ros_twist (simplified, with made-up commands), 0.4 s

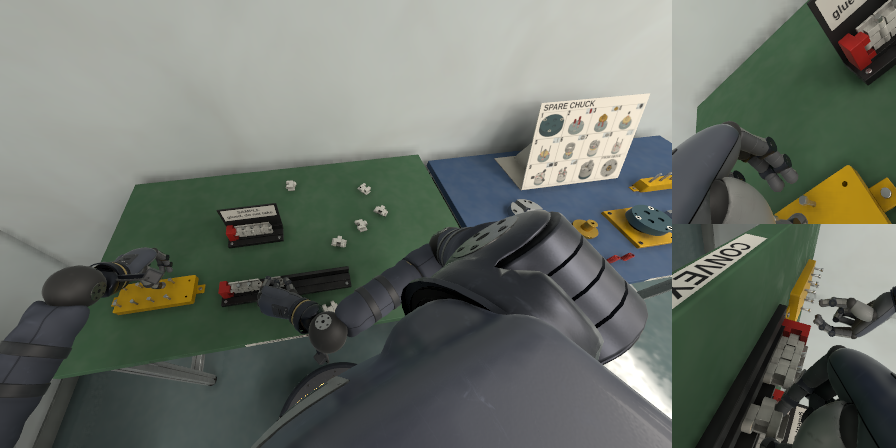R 399 -88 51, 78 -41 -48, 47 88 2, 12, tips 15 26 124, 15 62 126, 7 44 67, -10 42 60, -22 41 54. L 589 130 66, 4 3 -100, -87 50 -2, 26, tips 15 -26 124, 24 -67 125, 6 -68 125, -10 -40 66, -21 -39 59. Base. Head -39 54. Camera 107 -46 650, 46 -37 -81, -63 -78 0

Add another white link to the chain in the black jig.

right_twist: {linear: {x: -0.001, y: 0.001, z: 0.000}, angular: {x: 0.03, y: 0.12, z: 0.26}}
right_gripper: {position: 0.018}
right_thumb: {thumb_x: 0.001, thumb_y: -0.021, thumb_z: 0.002}
right_index: {index_x: -0.002, index_y: 0.020, index_z: 0.002}
right_middle: {middle_x: 0.000, middle_y: 0.000, middle_z: 0.000}
right_ring: {ring_x: 0.000, ring_y: 0.000, ring_z: 0.000}
right_little: {little_x: 0.000, little_y: 0.000, little_z: 0.000}
left_twist: {linear: {x: 0.000, y: 0.000, z: 0.000}, angular: {x: 0.00, y: 0.00, z: 0.00}}
left_gripper: {position: 0.026}
left_thumb: {thumb_x: 0.000, thumb_y: 0.000, thumb_z: 0.000}
left_index: {index_x: 0.000, index_y: 0.000, index_z: 0.000}
left_middle: {middle_x: 0.000, middle_y: 0.000, middle_z: 0.000}
left_ring: {ring_x: 0.000, ring_y: 0.000, ring_z: 0.000}
left_little: {little_x: 0.000, little_y: 0.000, little_z: 0.000}
cmd_vel: {linear: {x: 0.000, y: 0.000}, angular: {z: 0.000}}
head: {pan: 0.00, tilt: 0.00}
